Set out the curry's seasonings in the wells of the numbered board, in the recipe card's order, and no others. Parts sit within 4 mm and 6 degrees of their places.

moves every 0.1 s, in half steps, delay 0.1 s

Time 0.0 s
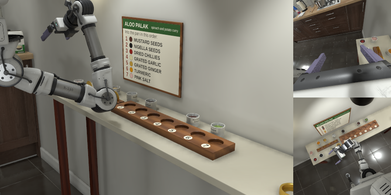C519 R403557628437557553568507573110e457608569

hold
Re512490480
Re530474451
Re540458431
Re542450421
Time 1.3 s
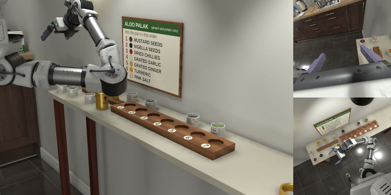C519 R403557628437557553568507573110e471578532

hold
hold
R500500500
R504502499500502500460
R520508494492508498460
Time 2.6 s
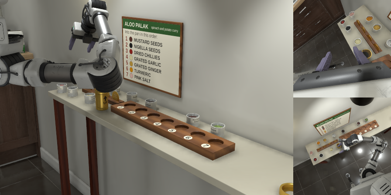C519 R436570615465578551593523529068e465565505

R609540463475550491500
R610540461477552491500
R610542461482552490500
R610542461484554489500
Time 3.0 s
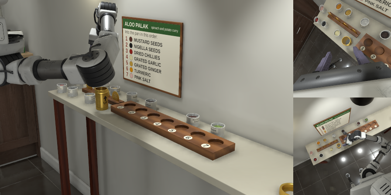C519 R456578608484587546598521494068e461559497

R610542461486554489500
R610540461490554488500
R610540461492554488500
R608540460495554487500
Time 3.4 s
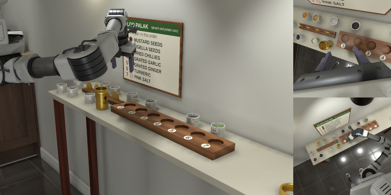C519 R479587599508592539589511455068e457554491

R610542461497554485500
R608542460499554484500
R608542460502554482500
R606542462506554481500
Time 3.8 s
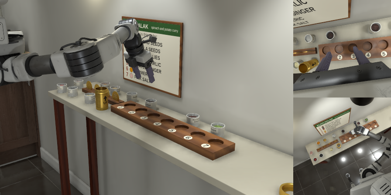C519 R502595589530591528565502424068e455552489

R606544462508552481500
R605546464508548481500
R601548465507540483500
R592550469506524489500
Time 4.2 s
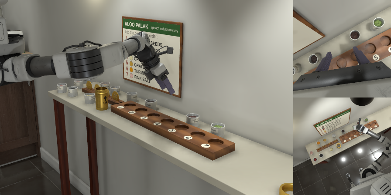C519 R527606579552584514528499404068e457556491

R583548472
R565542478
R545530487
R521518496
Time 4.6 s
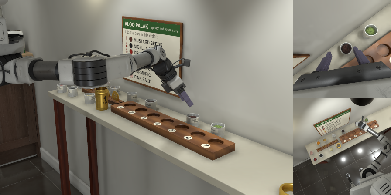C519 R542614573556582512521500402068e458562492

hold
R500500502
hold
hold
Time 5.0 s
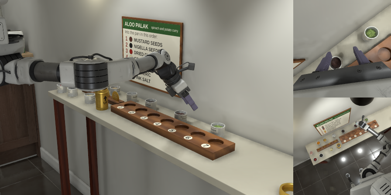C519 R544617572556582512522500402068e459563493

R486500509500496500500
R470500518500494500500
R454500526500492500500
R449504529500490500500
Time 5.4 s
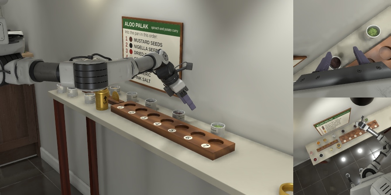C519 R541617574556582514524500403068e459563492

R458514524500490502500
R473522515500494502500
R486516507
hold
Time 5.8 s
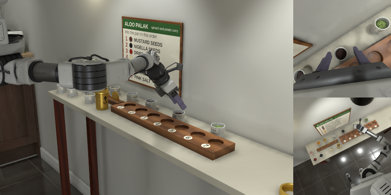C519 R533619579554582517530500404068e458564491

hold
hold
R505514507
R507528514
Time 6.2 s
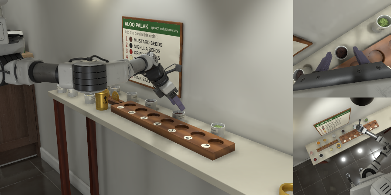C519 R532620579554582517530500405068e458564491

R507540514
R505542507
R502538502
R500528500
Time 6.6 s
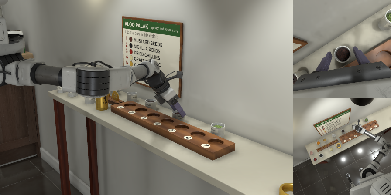C519 R534629582554582517530500405068e460570494

R500516500
R500506500
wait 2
R500500500500500500476
hold
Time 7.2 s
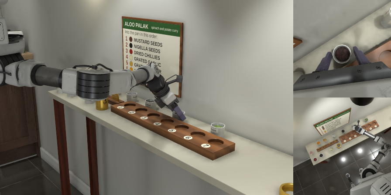C519 R534631582554582517530500405068e460571494

hold
hold
hold
hold
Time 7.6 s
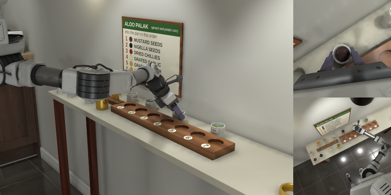C519 R534631582554582517530500405049e460571494

R500490500500500500490
R498472502500498500490
R488454508500496500490
R470442518500494500500
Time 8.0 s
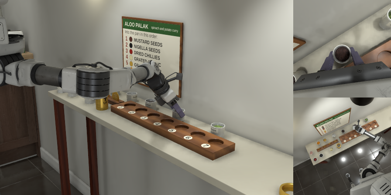C519 R533628582554582517531500405049e460569494

R449444531500492500500
R428458545500488500500
R416472551500484500500
R412484554500482500500
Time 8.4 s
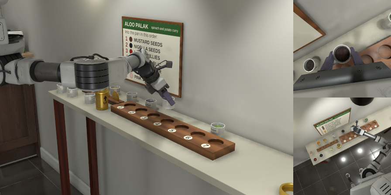C519 R522617590553582521537500407049e459564493

R410492553500484500500
R409496555500484500500
R409500555500482502500
R409502555500482502500
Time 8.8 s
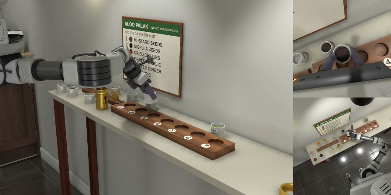C519 R503616601550582527548500412049e461562496

R412504552500484500500e515496536
R419504547500486500500e515494538
R435508540500488500500e514500533
R453512529500490500500e511508529
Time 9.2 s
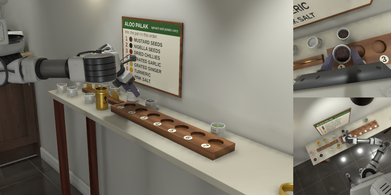C519 R485616612546582533558500419049e464561503

R470510518e507506514
Re503502505
hold
hold
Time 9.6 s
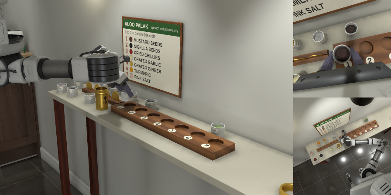C519 R480618616545582534561500421049e466562507

R500500500
R500502500500500500505
R506508499
R515514499
R516522499
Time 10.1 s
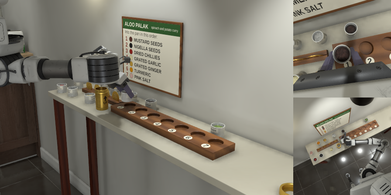C519 R481619616545582534561500421049e466563507

R515526499
R508528500
R502524500
R500520500
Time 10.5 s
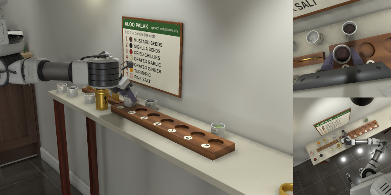C519 R484625616545582534561500421049e466566507

R500514500
R500508500
hold
hold
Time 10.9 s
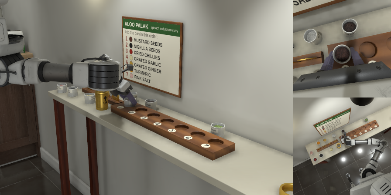C519 R484627616545582534561500421049e466568507

R500502500500500502519
hold
hold
hold
hold
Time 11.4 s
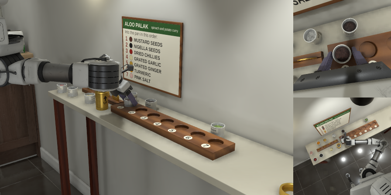C519 R484627616545583534561500421067e466568507

hold
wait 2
R500480500
R498458502
R488436508500496498500
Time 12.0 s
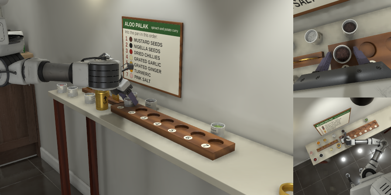C519 R484625616545583534561500421068e466567507

R474424517500492500500
R452430535500488500500e505452527
R433444550500482500500e509460547
R418466561500478500500
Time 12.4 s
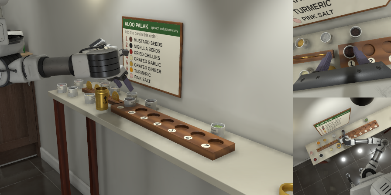C519 R476610621543582537566500425068e466559510

R413484566500478502500
R409498566500476502500
R409500566500476500500
R409500566500476500500
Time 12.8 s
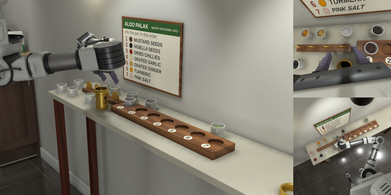C519 R458607635535583544578500437068e469556524

R409500566500476500500
R409502566500476502500
R409504566500476502500
R409508566500476500500
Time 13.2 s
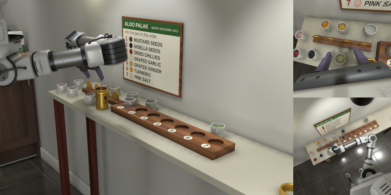C519 R440607650527583549587500451068e470555542

R410510564500476500500
R410514564500476500500
R412520562500478500500
R420530555500480500500
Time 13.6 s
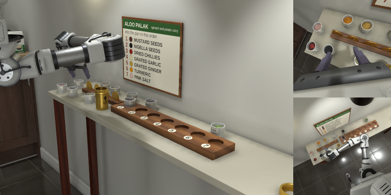C519 R421610664518583552594500467068e468557561

R433538548500482500500
R455542532500488500500
R476538516500494500500
R491524504
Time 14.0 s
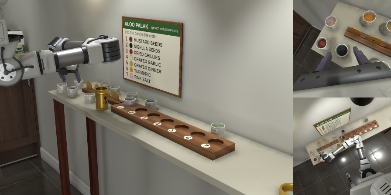C519 R409618673513584553597499477068e463561576

R498508502
hold
hold
R504510511
R508524520
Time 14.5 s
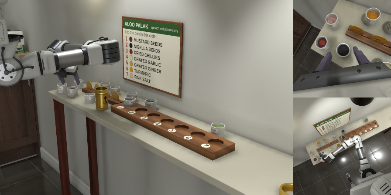C519 R408620673512583554598500478068e463563577

R506538520e498516508
R504544513e496516509
R501538506e499518504
R502530502
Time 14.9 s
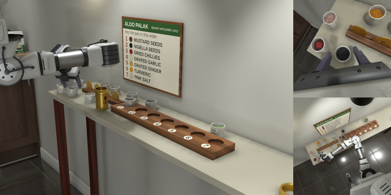C519 R410627677512584554598500478068e462566579

R500516500
hold
hold
hold
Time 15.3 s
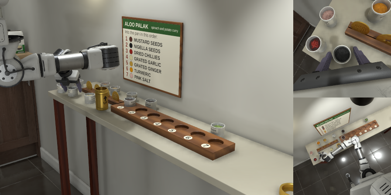C519 R410631677512583554598500478068e462568580

R500500500500498500476
hold
hold
hold
hold
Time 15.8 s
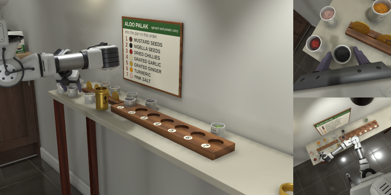C519 R410631677512583554598500479067e462568580

hold
R500496500500500500490
R502480500500502500490
R502456498500502500490
